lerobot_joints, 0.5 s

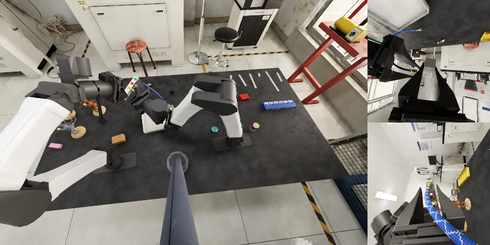R joints 71 27 127 -77 127 -106, 347 106 201, 82 54 18, 23 -3 -97, 35. L joints 18 -36 126 41 76 -17, 305 190 190, 63 -45 -63, 63 77 7, 21. Camera -98 -11 625, 45 -8 -89, -18 -98 0
{"right_j1.pos": 70.6, "right_j2.pos": 26.6, "right_j3.pos": 127.1, "right_j4.pos": -76.6, "right_j5.pos": 126.6, "right_j6.pos": -106.4, "right_grip.pos": 46, "left_j1.pos": 18.3, "left_j2.pos": -35.9, "left_j3.pos": 125.7, "left_j4.pos": 40.6, "left_j5.pos": 76.4, "left_j6.pos": -16.8, "left_grip.pos": 29}

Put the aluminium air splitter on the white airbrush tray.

{"right_j1.pos": 70.6, "right_j2.pos": 26.5, "right_j3.pos": 127.0, "right_j4.pos": -76.1, "right_j5.pos": 126.7, "right_j6.pos": -105.3, "right_grip.pos": 1, "left_j1.pos": 18.3, "left_j2.pos": -35.9, "left_j3.pos": 125.7, "left_j4.pos": 40.7, "left_j5.pos": 76.5, "left_j6.pos": -16.9, "left_grip.pos": 15}
